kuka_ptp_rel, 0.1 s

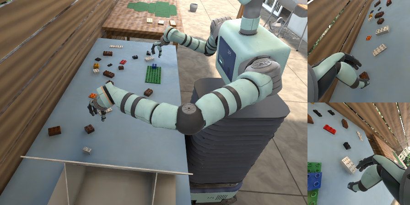R joints -8 41 23 127 55 -112 90, 357 -503 798, 0 1 -100, 61 -80 0, 45, tips 13 10 104, 18 68 105, 4 68 105. L joints 78 46 -66 68 100 -54 5, 662 134 828, 0 0 -100, -71 70 0, 40, tips 13 -13 104, 18 -66 105, 3 -66 105. Torso joints 186. Base. Camera 528 765 1448, -11 -75 -65, -99 8 9

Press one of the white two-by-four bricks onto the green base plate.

R: PTP_REL {A1 0.31, A2 -0.24, A3 0.16, A4 -0.46, A5 -0.71, A6 -1.02, A7 1.39}
L: GRIP(40.3)
